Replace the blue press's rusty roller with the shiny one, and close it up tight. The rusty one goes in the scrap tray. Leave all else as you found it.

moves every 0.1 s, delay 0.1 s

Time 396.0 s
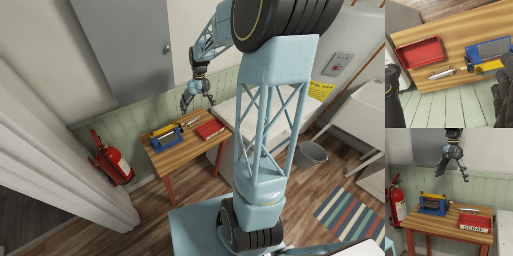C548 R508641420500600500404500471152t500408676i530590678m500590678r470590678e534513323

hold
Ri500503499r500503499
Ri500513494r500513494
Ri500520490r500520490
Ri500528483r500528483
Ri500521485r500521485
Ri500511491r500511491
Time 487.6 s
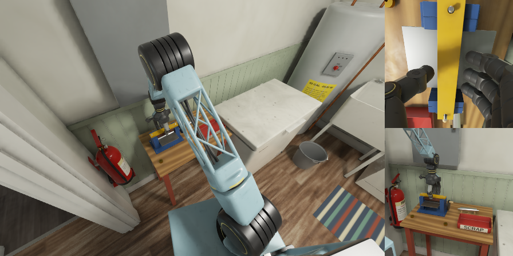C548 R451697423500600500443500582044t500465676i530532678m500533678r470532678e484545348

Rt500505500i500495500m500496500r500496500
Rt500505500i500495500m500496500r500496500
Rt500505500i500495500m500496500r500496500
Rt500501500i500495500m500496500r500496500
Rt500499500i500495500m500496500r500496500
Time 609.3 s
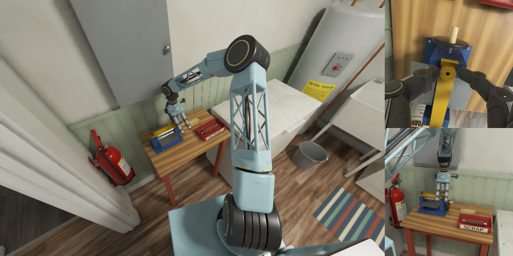C548 R469691435500600500571500430026t500474677i530622660m500523678r470621660e546556377

Rm500494500
R500500499500503500500t500507498i500502498m500494498r500503497
R499500499500518500500t500512496i500499501m500489495r500500499
R499499499500536500500t500516495i500495504m500484493r500496503
R499499500500546500500i500492506r500494505
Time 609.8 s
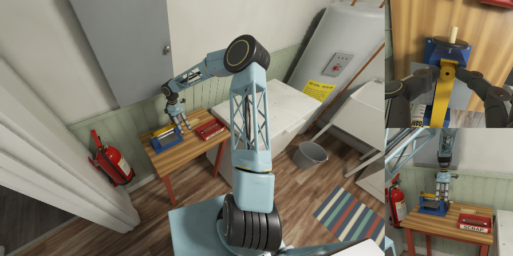C548 R469691434500600500557500418022t500474676i530620661m500520678r470618663e542554375

R499499500500548501500i500491507r500495504
R500498499500547500500t500513496i500492506r500496502
R500498499500547500500i500492505m500484494r500497502
R499499499501547500500i500496502r500497502
R500498500501548500500i500497502r500494504
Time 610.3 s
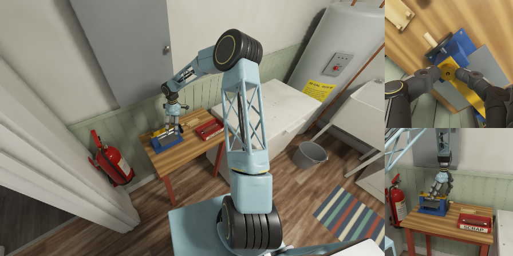C548 R469691434500600500471500404022t500475676i530607670m500520678r470609669e532548370

R499499500500549500500i500495503r500496503
R499499500500549500500
R500498500500549500500i500497502
R500499500500549500500i500498501r500502498
R500499500500549500500
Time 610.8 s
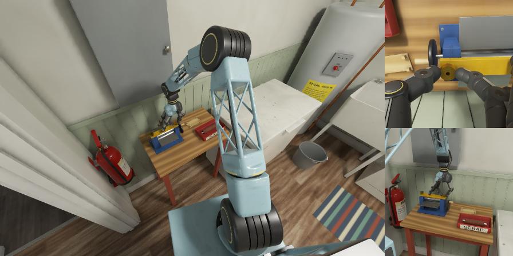C548 R469691435500600500406500467022t500475676i530603673m500520678r470605672e521544365

R500498500500549500500i500499500r500502499
R500499500500549500500i500499500r500496502
R500499500500549500500i500498501
R500499500500549500500i500497501r500497501
R500499500500549500500i500497501r500497501
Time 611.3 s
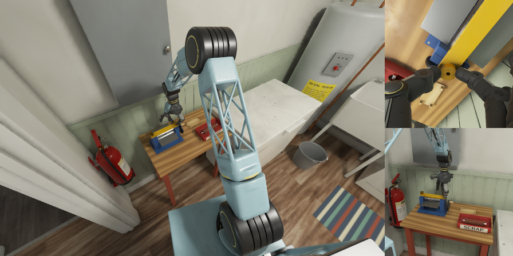C548 R469691435500600500418500557022t500475676i530600674m500520678r470602673e509543360

R500499500500549500500i500497501r500496502
R500499500499549500500i500496501r500494503
R500499500499549500500
R501499500500549500500
R500499499500549499500m500483493r500497501
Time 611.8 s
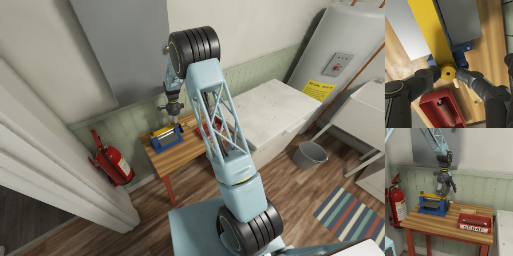C548 R470691435500600500497500600022t500475676i530594676m500520678r470597676e498543355

R500499499500549499500
R500499500500549500500
R501499500500540500500
R500499500500520500500
R500499500
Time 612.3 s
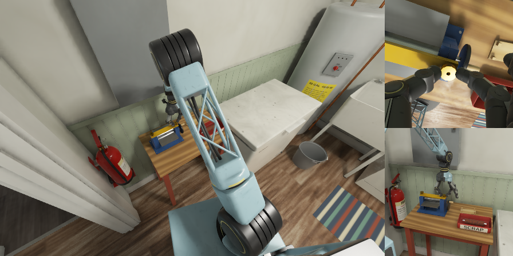C548 R470691435500600500572500569022t500476676i530594676m500521678r470594676e489544351

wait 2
Rt500507498m500490497
Rt500501500m500499500
Rt500499500m500501500
hold
R501499500t500499499m500500499
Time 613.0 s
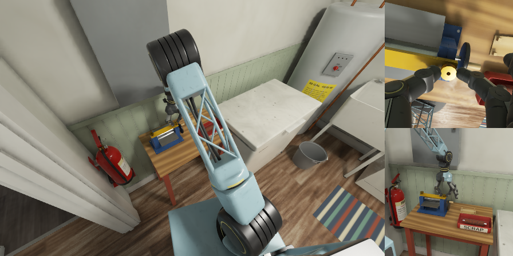C548 R470691435500600500572500569025t500474677i530594676m500523679r470594676e489544351

Rt500504499i500530481m500496499r500530481
Rt500508498i500527484m500489497r500526484
Rt500513496i500513493m500483494r500512492
Rt500513495i500493505m500482493r500493504
Ri500492506r500492505
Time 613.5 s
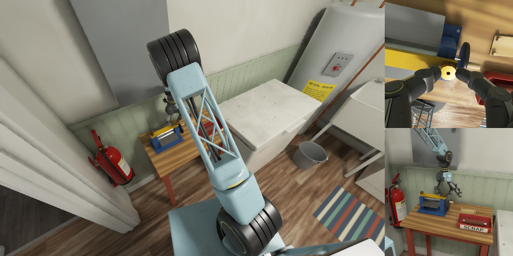C548 R470691435500600500572500569022t500476676i530615665m500521678r470614665e489544351

R500499500i500492505r500492505
Rt500512496i500492505r500492505
Ri500492505r500493504
Ri500492505r500493504
R501499500500501500500t500515495i500494503m500478491r500494504
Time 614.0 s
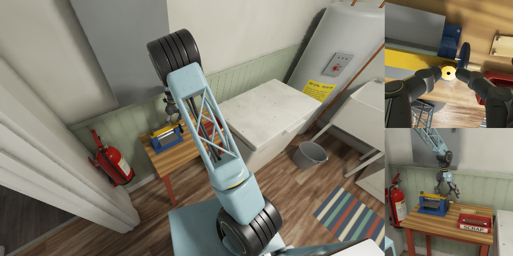C548 R470691435500600500572500569021t500476676i530602673m500521678r470602672e489544350

R501499500500507500500t500523490i500497501m500466483
R500499500500514500500t500528487i500498501m500460478r500496502e491503496
R500499499500518500500i500497501m500460478r500497501
R500499499500518500500i500496502r500497501
R500500499500518500500
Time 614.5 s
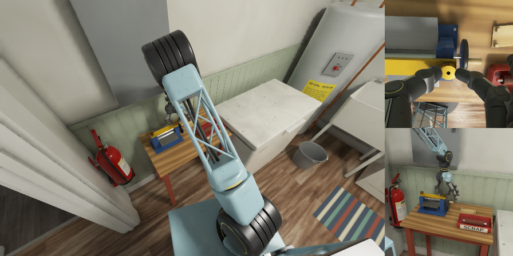C548 R470691435500600500587500549019t500477675i530597675m500520678r470596676e486545349

R500500500500518500500
R500501499499517500500
R500502499499517499500t500523490m500463480
R498505498499518499500t500518492m500468483
R498505498500518500500m500467482
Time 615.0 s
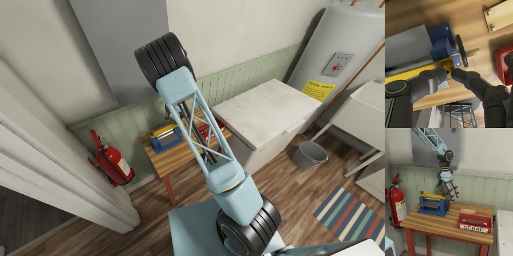C548 R471689436500600500599500517006t500485672i530595676m500514675r470596676e481546347

R498505498500517500500t500519491
R498505498499517500500
R498505499499518500500
R498505499499518500500
R498505499500518500500
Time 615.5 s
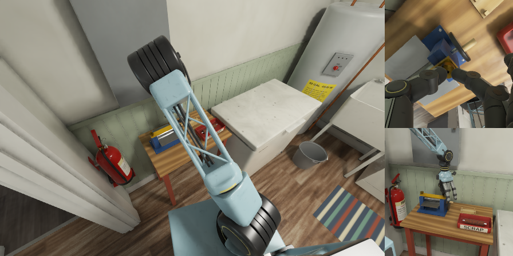C548 R471689436500600500599500483006t500485672i530595676m500514675r470596676e477548345

R497505499500517500500
R497505499499517500500
R497505499499518500500
R497505499500518500500
R497505499500518500500
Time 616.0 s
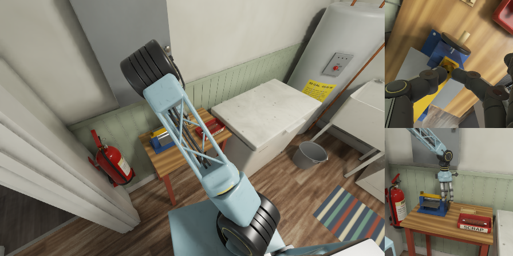C548 R471689435500600501588500452006t500485672i530595676m500514676r470596676e473549343

R497505500499518500500
R497505500499518500500
R497505500500518500500
R498505500500518501500
R498505500500513501500
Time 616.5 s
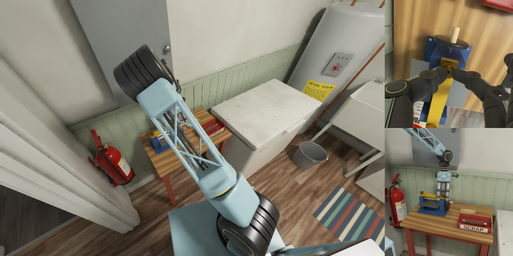C548 R471689435500600500567500426006t500485672i530595676m500514676r470596676e469552342

R497505500500509500500e492507499
R500500500500500500500
hold
R500501501
hold
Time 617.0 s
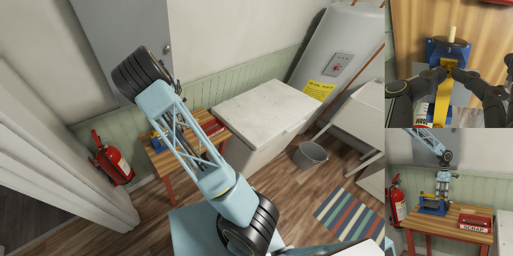C548 R471689435500600500564500423006t500485673i530595676m500514676r470596676e468552341

hold
R500500500
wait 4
R500500501t500517492i500502499m500470483r500501500
Rt500504498i500513493m500486493r500512494
Rt500488502i500521487m500508500r500523486
Rt500482503i500522486m500518502r500522486
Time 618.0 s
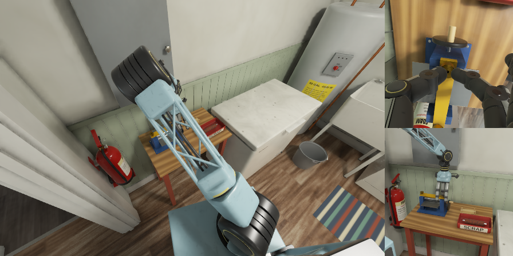C548 R471689435500600500564500423006t500485673i530602673m500514676r470602673e469552341

Rt500479504i500516489m500521503r500516489
R499500500i500511492m500513502r500509492
R500493500t500494501m500504501
R500485499500499500500t500499500r500504496
R498475494i500502498r500503497
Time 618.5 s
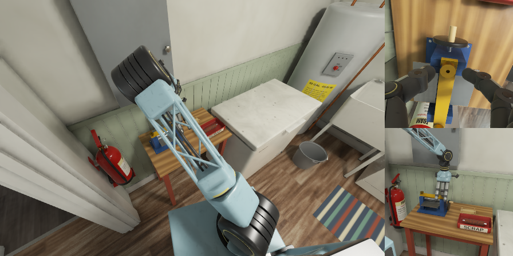C548 R471687435500600500564500424044t500465676i530623659m500532678r470620661e469550340

R495470487500496500500r500503497
R492478481500479500500
R490492477500460500500r500503497
R488502472500452500500t500501500r500506495
R484505468500451500500
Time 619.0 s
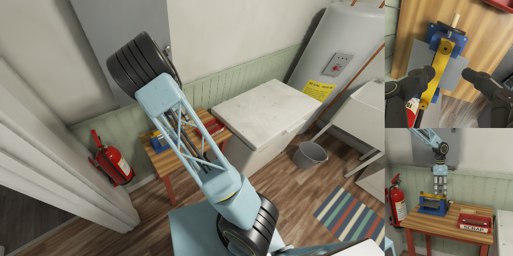C548 R467678426500600501590501456043t500465676i530623659m500532678r470618663e476539331

R479506468500451500500r500505496
R476507473500450500500r500503497
R473507480500450500500
R469507486500451500500
R464507492500451500500
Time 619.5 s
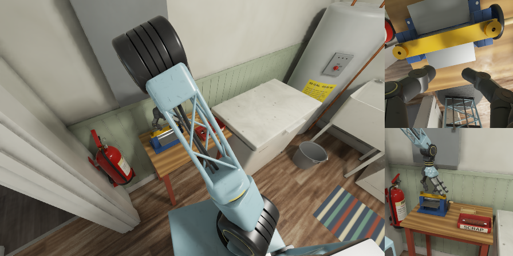C548 R454681412500600500588500548042t500466676i530623659m500532678r470624657e481534330

R462507496500452500500
R464506498500456501500
R468505500500462501500
R477504500500472501500
R485503500500482500500
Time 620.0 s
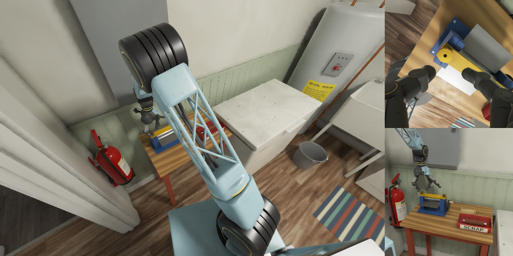C548 R435685410500600500524500597042t500466676i530623659m500532678r470625657e480538336

R493501500500491501500
R498500500
hold
hold
R501505500
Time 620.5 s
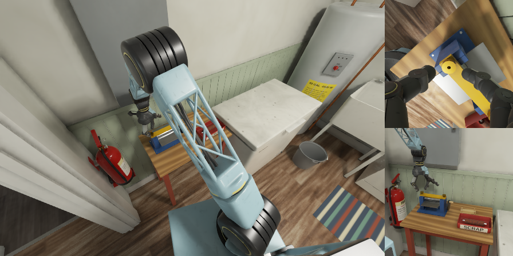C548 R432685410500600500512500599042t500466676i530623659m500532678r470625657e480539337

R502511501
R501513501
R500512500
hold
R501502500
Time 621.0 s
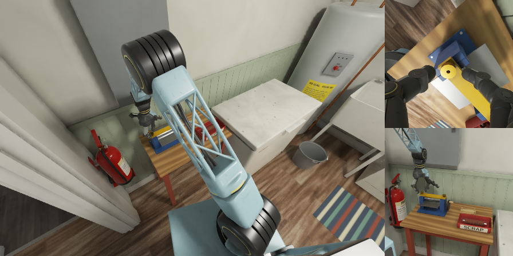C548 R432691410500600500512500599042t500466676i530623659m500532678r470625657e479542339

hold
R500500500t500504500i500502498m500496500
Rt500506500m500494500
hold
Rt500506500m500494500
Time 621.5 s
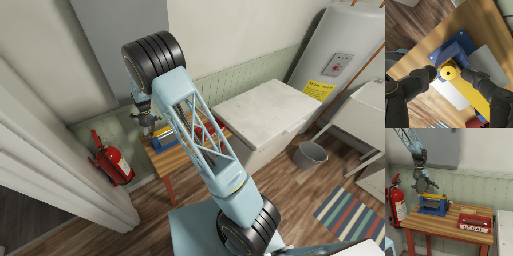C548 R432691410499600500513500599034t500470676i530622659m500528678r470625657e479542339

Rt500506500m500494500
Rt500506500m500494500
Rt500501500m500494500
Rt500503498m500495498r500499501
Rt500508497i500499500m500489495r500495505
Rt500512496i500495504m500483493r500493506
